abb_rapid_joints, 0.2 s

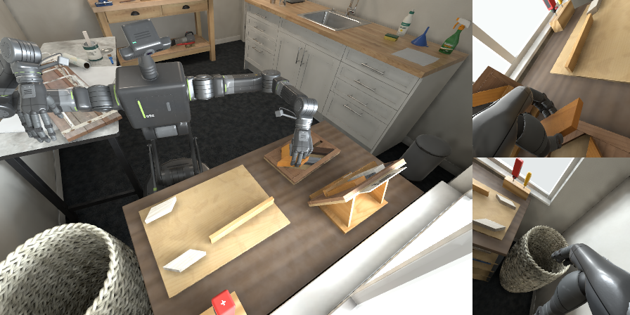R joints 144 75 -71 126 -74 109 -126, 327 -301 315, 0 0 -100, 100 0 0, 96, tips 15 -12 123, 21 106 124, 4 106 125, -13 107 122, -28 104 102. L joints 119 90 -98 89 104 -64 -23, 479 529 100, 0 0 -100, -94 33 0, 33, tips 15 -22 124, 23 -70 126, 6 -70 125, -10 -43 56, -22 -42 51. Torso joints 158. Base. Camera 1029 107 794, -65 20 -73, 26 96 3
T_ROB_R: MoveAbsJ [144.1,75.5,-71.0,126.4,-73.7,108.6,-126.1], vmax, fine, tool0;
T_ROB_R: g_MoveTo 96.0;
T_ROB_R: Set_thumb [15.0,-12.0,123.1];
T_ROB_R: Set_index [21.1,105.7,124.2];
T_ROB_R: Set_middle [3.9,106.3,125.3];
T_ROB_R: Set_ring [-12.5,106.7,121.6];
T_ROB_R: Set_little [-28.1,104.4,102.2];
T_ROB_L: MoveAbsJ [118.8,90.2,-98.3,88.9,103.6,-64.1,-23.0], vmax, fine, tool0;
T_ROB_L: g_MoveTo 33.1;
T_ROB_L: Set_thumb [14.6,-22.1,124.0];
T_ROB_L: Set_index [23.2,-70.1,125.5];
T_ROB_L: Set_middle [6.4,-70.4,125.4];
T_ROB_L: Set_ring [-9.9,-42.8,55.9];
T_ROB_L: Set_little [-21.7,-41.6,50.6];
Set_torso [158.3];
Set_base [0.0,0.0,0.0];

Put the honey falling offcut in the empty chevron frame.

T_ROB_L: MoveAbsJ [117.3,91.4,-97.8,81.6,108.9,-66.4,-34.9], vmax, fine, tool0;
T_ROB_L: g_MoveTo 18.6;
T_ROB_L: Set_thumb [16.0,-38.9,119.5];
T_ROB_L: Set_index [22.4,-61.0,123.2];
T_ROB_L: Set_middle [6.1,-62.8,123.2];
T_ROB_L: Set_ring [-10.1,-43.0,55.8];
T_ROB_L: Set_little [-20.9,-40.8,51.1];
Set_base [-0.1,0.1,0.0];
